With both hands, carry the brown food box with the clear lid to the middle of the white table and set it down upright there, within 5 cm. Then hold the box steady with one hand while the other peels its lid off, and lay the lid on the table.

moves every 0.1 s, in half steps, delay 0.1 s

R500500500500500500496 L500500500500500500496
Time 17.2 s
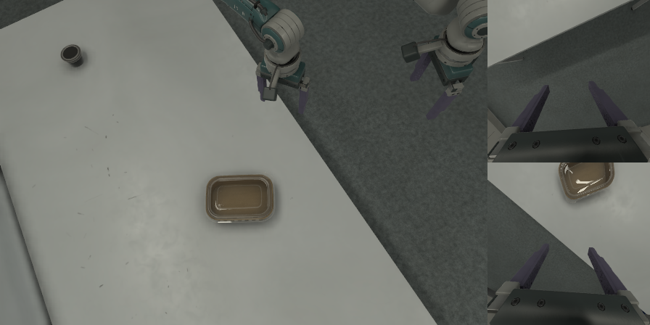C568 R503705368500600498409501541080e468633410 L574689360496600501479498598080e631636363

R496498498498498500500 L496498498500500502500
R493494493492496499486 L490496497498498504486
R482486484484490500500 L479492492497496508500
R470480477478486502500 L467488488497494512500
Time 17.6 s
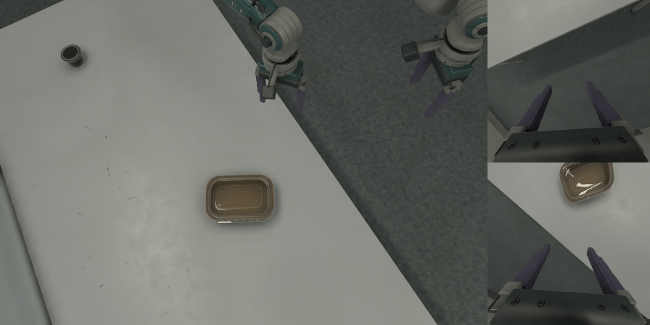C568 R502704367501600492407504537067e466627411 L572688359493600500478499598066e631636363

R478482478480486502500 L471488489497494512500
hold
hold
hold
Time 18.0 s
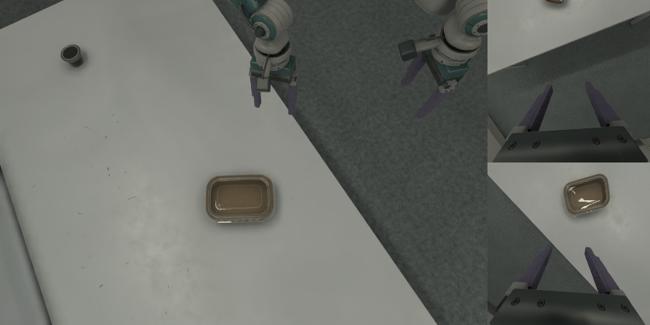C568 R499702364501599484405506531066e464616408 L568687358488599498475499597066e630636363

R500500500500500500485 L500500500500500500485
R487490487488492503500e499452486 L485494494497498506500e498500500
R467474468469480505500e503398476 L459484484494494515500
R461468470469480505500e505408490 L458482483494492515500
R481482488e504464504 L477490492
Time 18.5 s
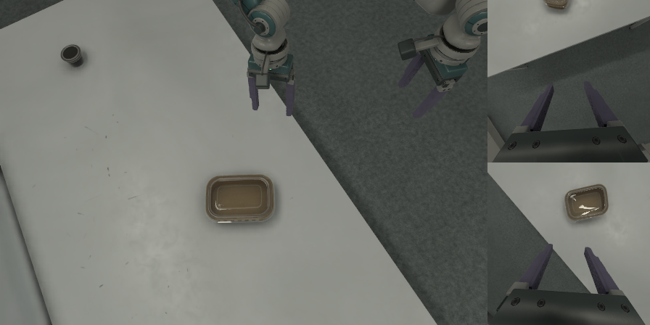C568 R494698359501595469402507520051e465602405 L562685355481598495472500596051e628636363

Re497502514
Re497516514 L500500500500500502500
R500502500500500500500
Re497510512 L500500500
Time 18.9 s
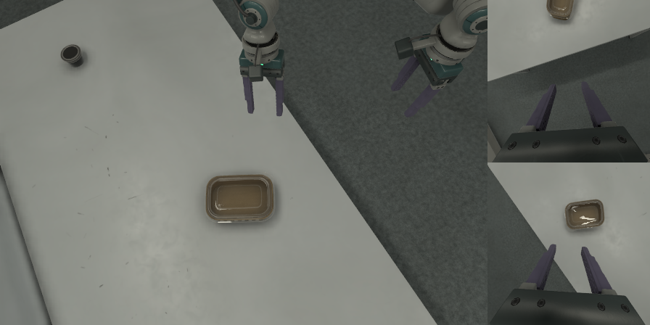C568 R494697359501595468402508519051e464603408 L562684355480598494472500596051e628636363

Re497512514
hold
R493492491492496501483e501498510 L490496497500498504483
R471476473473484507500e502472522 L465486486497494514500
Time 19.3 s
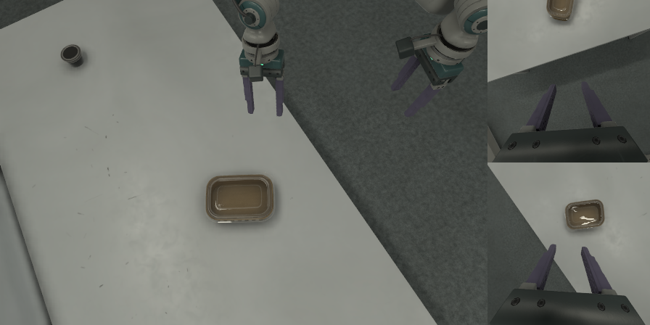C568 R494697359501594467402508519051e464605410 L562684355479598494471500596051e628636363

R452458457457474511466e504458535 L442476478493490523466
R447452452452472515500e506472541 L432472475493488527500
R449450452452472517461e505492549 L434472475493488527460
R452452457454476519500 L438472477493490525460
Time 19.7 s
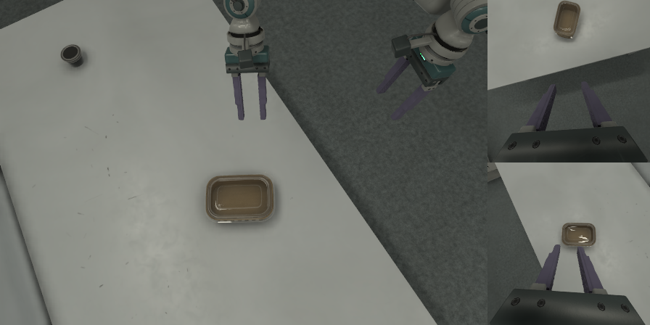C568 R483688349502579438400501498020e465599418 L549679350463592488464498593051e624637363

R452454459456478519500 L440474478495490526460
R458458461460482520500 L446476480495490524500
R463462466462484520500 L452478483496492522460
R467464470466484519500e506544541 L456478483496494520464
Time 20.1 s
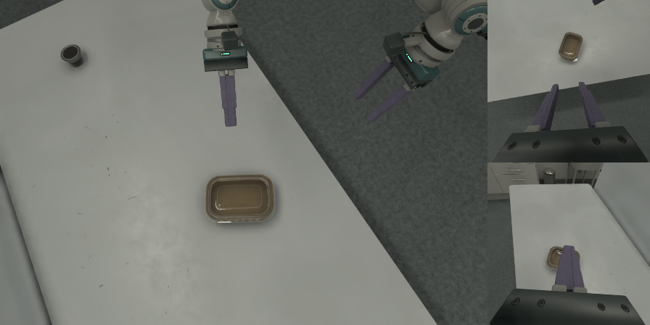C568 R475680342502560420402487487000e466605429 L538674346451585482459495591031e620638363

R474470475480484514500e507538533 L461482486498494518500
R476476479493484511500 L467484486499494514500
R476480481499484510500 L471486489499496512500
R476482483501486510500 L471484489499496514500
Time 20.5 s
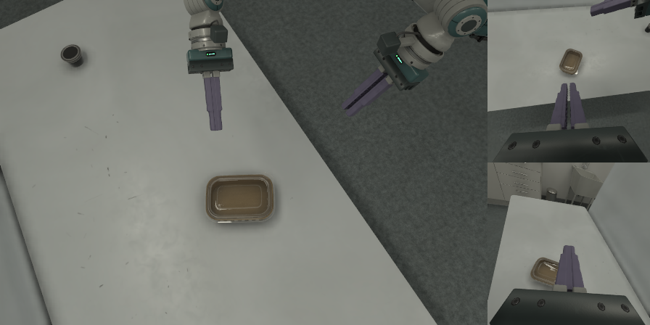C568 R469675337506551414405475479000e468615436 L530671343442579479456491589000e617639364

R472476477501480512500 L461482484498494518500
R463466470501472514500 L448476480497492524500
R456458463498466516500 L436470475497490528500
R454456463498464518500 L436468475497492530500
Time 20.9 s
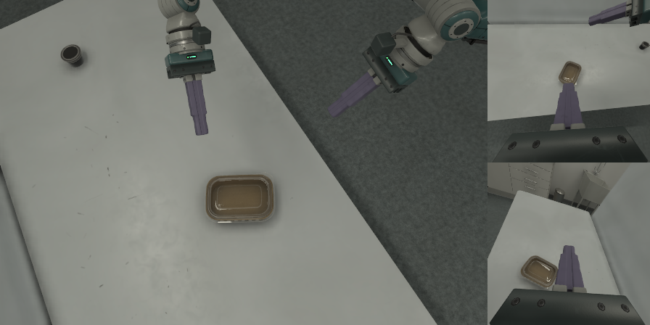C568 R461668331517552417414466461000e469625433 L520665339431568475453485587000e613640365

R456458463496464518500 L436468477497492530500
R455460465496466516500 L440470478499492528500
R461466472497470514500e482456420 L446472480499494524500
R466472476497474512500e488442420 L456476481500496522500
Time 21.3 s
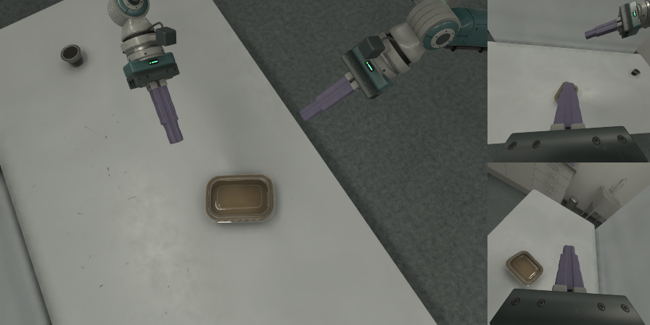C568 R453660325531553421429457444000e465621416 L508660335422555471452477585000e606641368

R472478483497482510500 L467484486498496516500
R475482487497490508500 L479490492499496512500
R487492491497494506500 L488492497
hold
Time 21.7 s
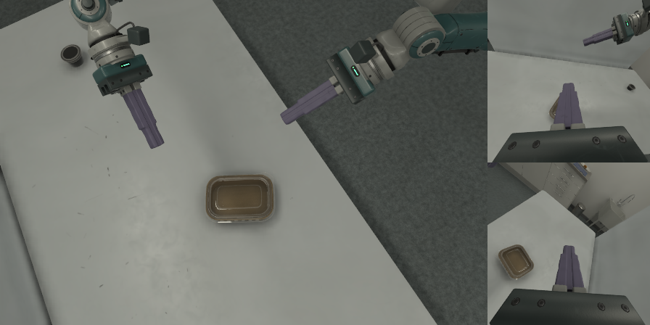C568 R448656321537553424439452437000e464611405 L502657332417546468453473584000e603641370

hold
hold
L500502500
R500504500 L500506500
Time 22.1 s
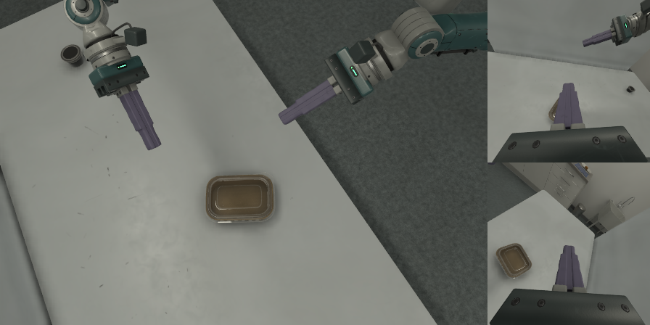C568 R448656321537553424440451437000e464611405 L502656332417546468453473584000e603641369

R500512500e500512502 L500512500e500512500
R500520500e500524502 L500520500e500522500
R500528500e500532502 L500526500e500530500
R500534500e500534500 L500532500e500534500
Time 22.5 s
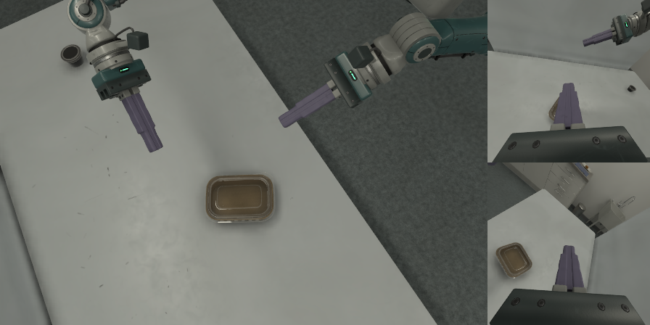C568 R448660321537553424440451437000e464615405 L502660332417546468453473584000e602645370

R500542500e500538498 L500540500e500540500
R500548500e500542496 L500550500e500546502
R500554500e501542494 L500554500e500548502
R500550500e500542496 L500550500e500546502
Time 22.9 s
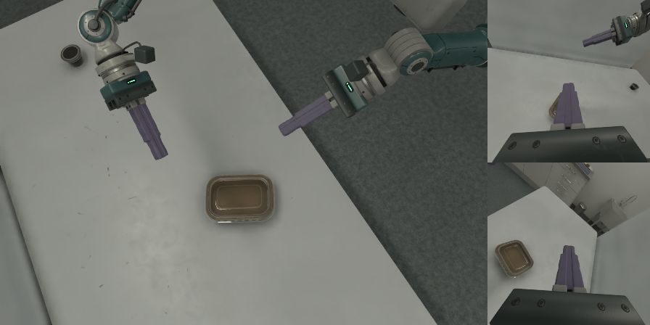C568 R448670321537553424440451437000e464623404 L502670332417546468453473584000e602654370

R500542500e500542498 L500542500e500542500
R498542500e500542500 L500542500e500544500
R498544500e500542498 L500544500e500542500
R500540500e500542500 L500540500e500540500
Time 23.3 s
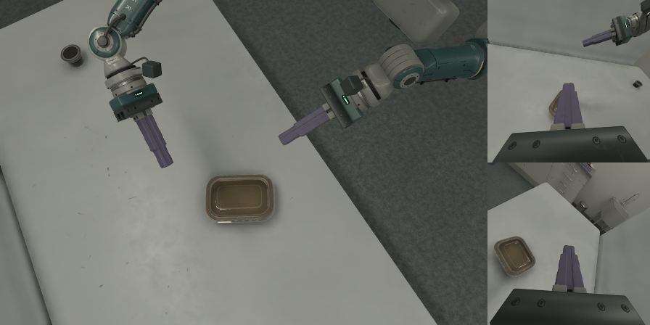C568 R448680321537553424440451437000e464632404 L502681332417546468453473584000e603663370

R500538500e500540502 L500538500e500540498
R500542500e500542500 L500540500e500542500
R500542500e500542500 L500542500e500542500
R500540500e500542500 L500540500e500542500
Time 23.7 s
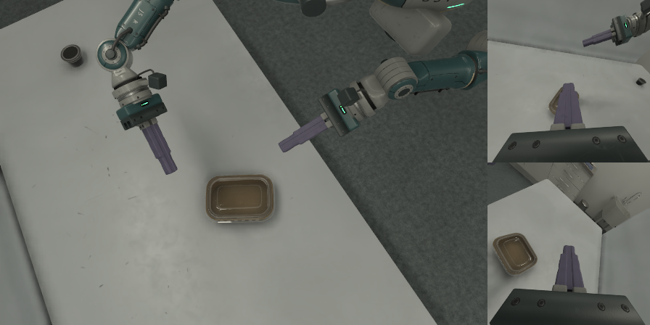C568 R448688321537553424440451437000e464641404 L502688332417546468453473584000e603672370

R500542500e500542500 L500542500e500542500
R500544500e500542498 L500544500e500542500
R500542500e500540498 L500542500e500540500
R500540500e500540500 L500540500e500540500
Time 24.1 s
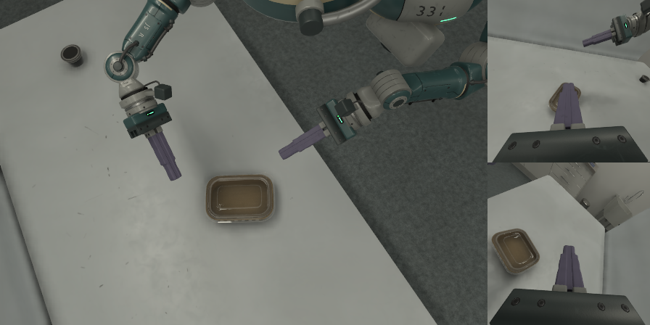C568 R448697321537553424440451437000e464649404 L502698332417546468453473584000e603680370

R500540500e500542500 L500540500e500542500
R500540500e500542500 L500542500e500542500
R500540500e500542500 L500540500e500542498
R500540500e500542500 L500540500e500540498
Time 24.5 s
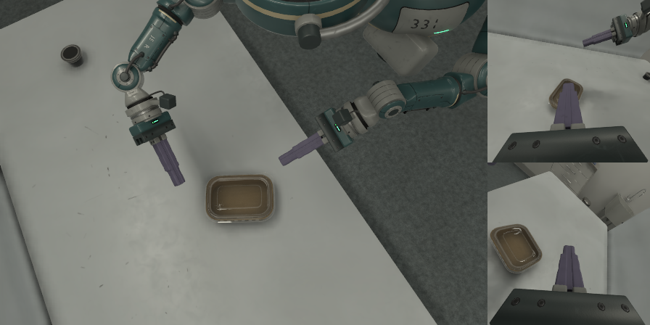C568 R448705321537553424440451437000e464658404 L502705332417546468453473584000e603689370

R500544500e500542498 L500542500e500542500
R500542500e500542500 L500542500e500542500
R500544500e500542500 L500544500e500544500
R500540500e500544500 L500542500e500542500
